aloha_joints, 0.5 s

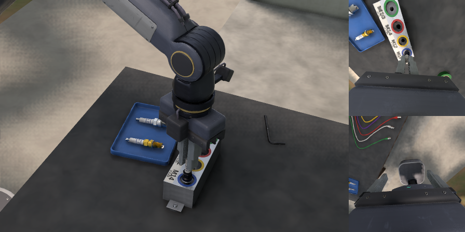R joints -34 39 13 68 -22 89 49, 442 57 279, 0 0 -100, 0 -100 0, 110. L joints 42 32 0 67 -16 68 -99, 427 591 102, 1 0 -100, 87 49 0, 9. Torso joints 457. Camera 1050 360 751, -73 24 -64, 28 96 3
[0.740, 0.566, 0.008, 1.165, -0.275, 1.181, -1.723, 0.09, -0.600, 0.675, 0.229, 1.185, -0.384, 1.560, 0.854, 1.00, 0.457]

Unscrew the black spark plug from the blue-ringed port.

[0.613, 0.568, -0.209, 1.163, -0.141, 1.173, -0.674, 0.00, -0.599, 0.673, 0.229, 1.188, -0.384, 1.558, 0.854, 1.00, 0.458]
